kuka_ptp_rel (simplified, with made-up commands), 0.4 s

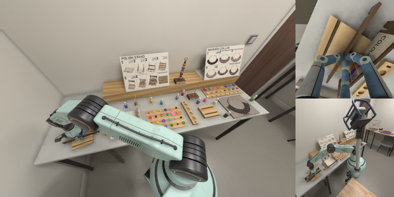R joints -30 63 60 -3 52 54, 558 328 829, 0 0 -100, 93 -38 0, 1, tips 0 -12 146, 6 4 144, -4 4 145. Torso joints 307. Base. Head -43 49. Camera 27 157 1557, 48 -45 -75, -68 -73 0

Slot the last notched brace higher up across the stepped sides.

PTP_REL {A1 -0.03, A2 -0.54, A3 0.25, A4 0.01, A5 0.29, A6 0.01}
GRIP(32.9)
SET_thumb({thumb_x 0.0, thumb_y 1.7, thumb_z -1.8})
SET_index({index_x -1.8, index_y -0.6, index_z -2.6})
SET_middle({middle_x 1.7, middle_y -1.2, middle_z -2.7})
